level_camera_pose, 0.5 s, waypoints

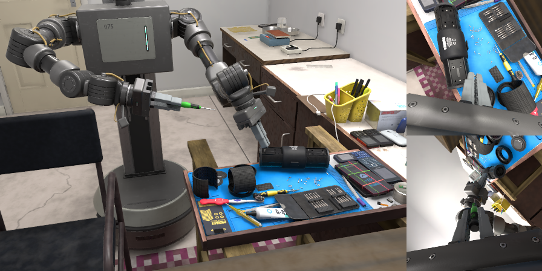R -85 380 935, 97 22 -1, -19 85 50, 16. L 165 506 932, 44 87 -24, -48 0 -88, 3. Camera 611, -1 46 89, 100 3 0
R479595484597522499481585550016 L541627483544587476452500412003

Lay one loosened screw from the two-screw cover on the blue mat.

R479595484597522499481585550000 L519628474523586455411500454000
